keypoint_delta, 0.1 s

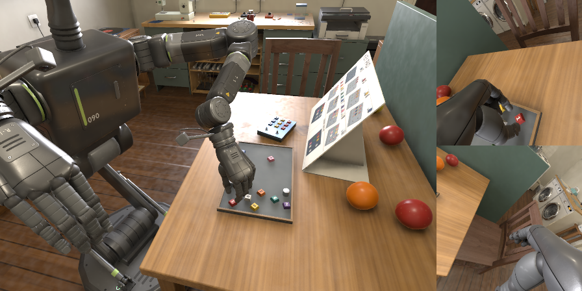R -209 272 226, 0 100 0, 87 0 -50, 96, tips 15 -12 123, 21 106 124, 4 106 125, -13 107 122, -28 104 102. L 20 514 471, 0 100 0, -56 0 83, 13, tips 15 -27 125, 15 -66 126, 6 -44 74, -10 -40 66, -22 -39 60. Camera 560, -2 60 80, 100 4 0

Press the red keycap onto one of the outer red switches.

R500500501 L500503501498500502503500494t500501500i500500500m500500500r500500499l500500500
